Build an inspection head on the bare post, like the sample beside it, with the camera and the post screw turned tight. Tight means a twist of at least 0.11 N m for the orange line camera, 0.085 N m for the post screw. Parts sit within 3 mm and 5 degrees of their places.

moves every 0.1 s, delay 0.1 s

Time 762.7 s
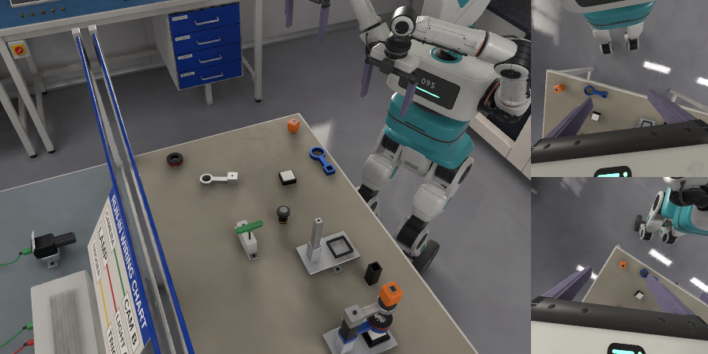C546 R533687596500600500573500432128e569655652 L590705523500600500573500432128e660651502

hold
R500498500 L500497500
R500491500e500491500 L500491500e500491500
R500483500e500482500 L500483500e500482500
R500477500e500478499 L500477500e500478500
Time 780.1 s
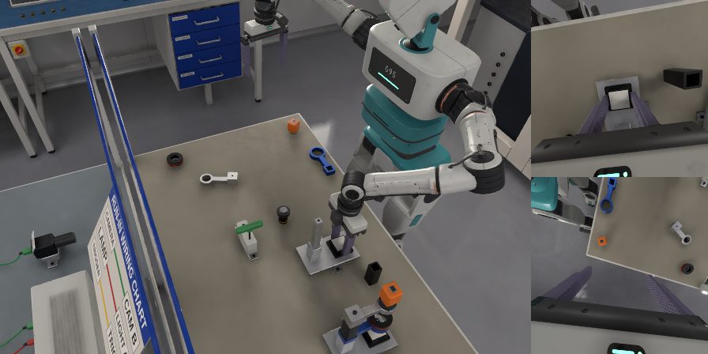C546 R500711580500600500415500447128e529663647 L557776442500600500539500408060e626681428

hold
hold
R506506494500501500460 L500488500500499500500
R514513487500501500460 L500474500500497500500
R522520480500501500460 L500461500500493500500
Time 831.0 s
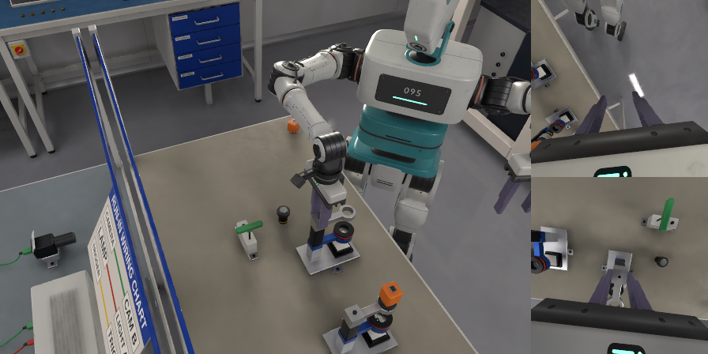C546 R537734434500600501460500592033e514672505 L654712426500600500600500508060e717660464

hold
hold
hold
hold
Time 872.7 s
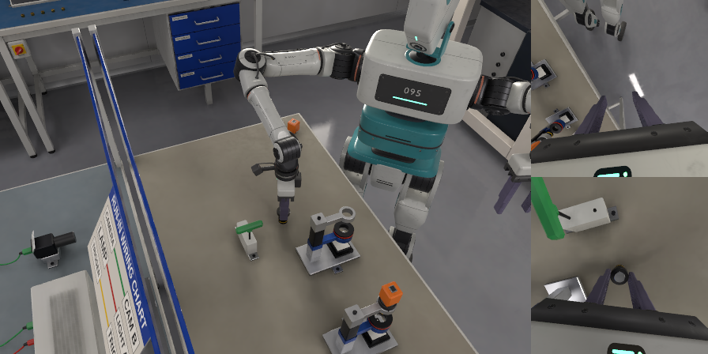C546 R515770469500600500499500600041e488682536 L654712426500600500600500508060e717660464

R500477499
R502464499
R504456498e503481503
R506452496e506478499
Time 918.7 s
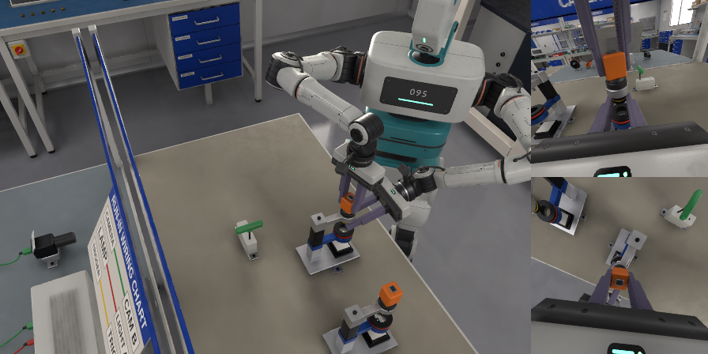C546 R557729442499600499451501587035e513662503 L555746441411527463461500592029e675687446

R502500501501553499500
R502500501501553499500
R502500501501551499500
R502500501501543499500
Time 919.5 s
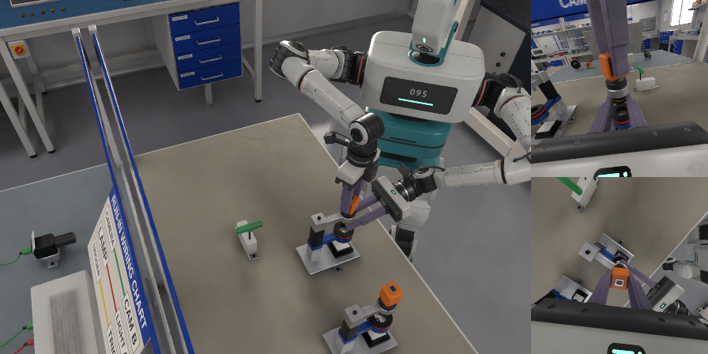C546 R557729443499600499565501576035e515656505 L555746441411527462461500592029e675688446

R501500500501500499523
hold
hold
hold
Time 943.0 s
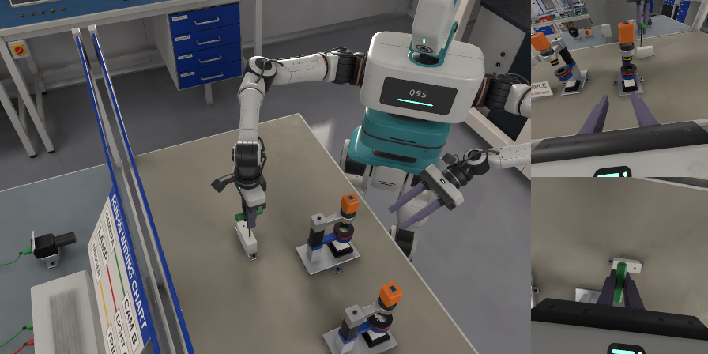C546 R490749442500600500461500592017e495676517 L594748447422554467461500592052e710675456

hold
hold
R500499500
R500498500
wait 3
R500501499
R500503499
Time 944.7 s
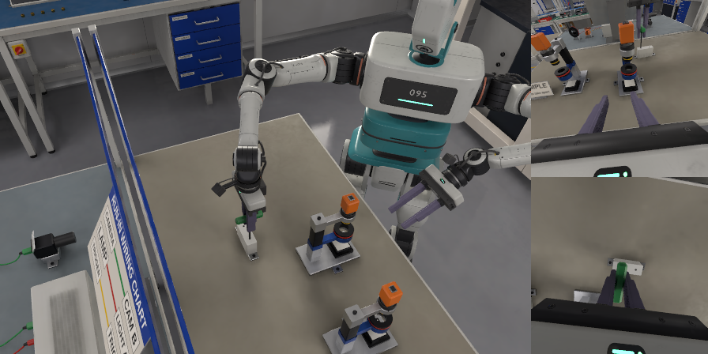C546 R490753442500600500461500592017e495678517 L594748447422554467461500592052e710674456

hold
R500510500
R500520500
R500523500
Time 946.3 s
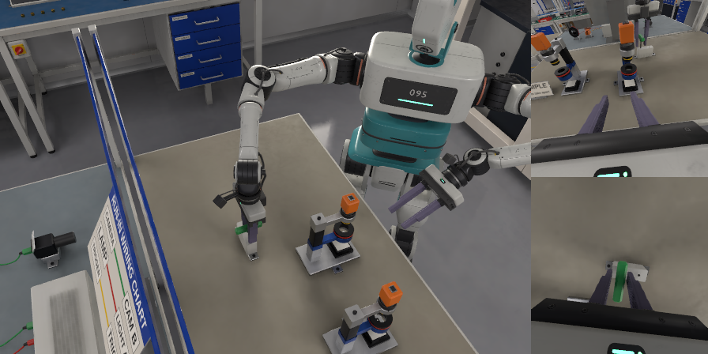C546 R490763442500600500461500592034e495682516 L594748447422554467461500592052e710675456

R501461500
R502453501500500500526
R505452504e502478506
R508457507e502478507
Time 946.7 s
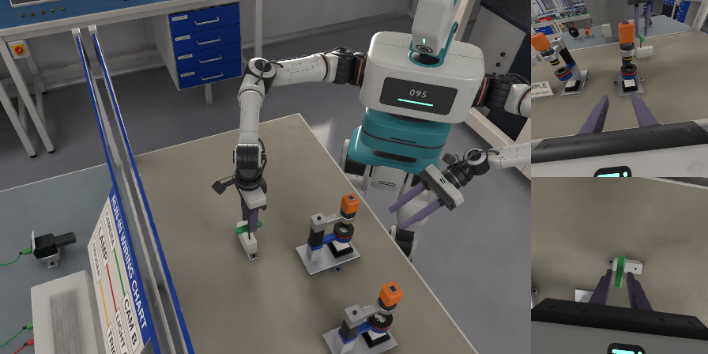C546 R490745442500600500461500592034e495674518 L594748447422554467461500592052e710674456

R508468507
R507480506
R504490503
hold
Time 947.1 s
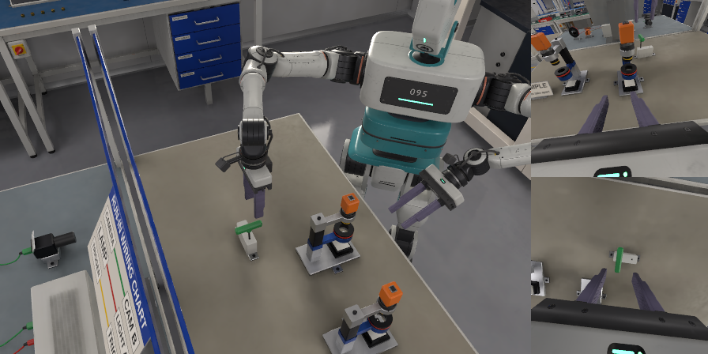C546 R494732445500600500461500592060e496669520 L594748447422554467461500592052e710675456

hold
hold
hold
hold
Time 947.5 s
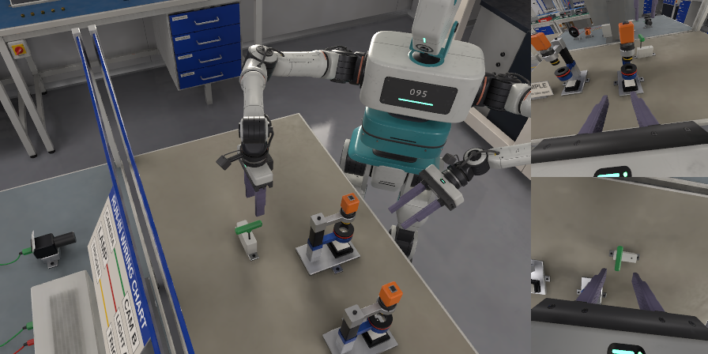C546 R494732445500600500461500592060e496669520 L594748447422554467461500592052e710674456

hold
hold
hold
hold
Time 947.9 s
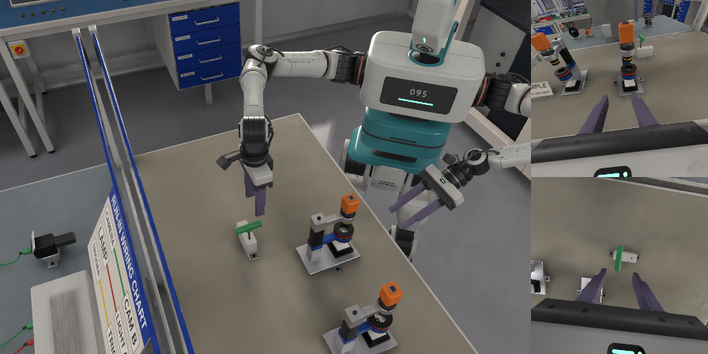C546 R494732445500600500461500592060e496669520 L594748447422554467461500592052e710674456

done
